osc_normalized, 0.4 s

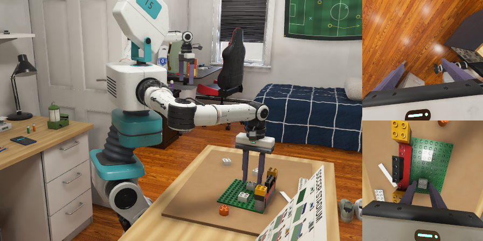R 320 -523 57, 0 0 -100, -62 79 0, 42. L 478 401 268, 0 0 -100, 0 -100 0, 128. Base. Camera -394 -1460 610, 40 88 -28, 91 -41 1

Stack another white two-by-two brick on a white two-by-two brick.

[0.073, 0.071, 0.371, 0.000, 0.003, -0.081, 0.23, 0.000, 0.000, 0.000, 0.000, 0.000, 0.000, -1.00, 0.000, 0.000, 0.000]
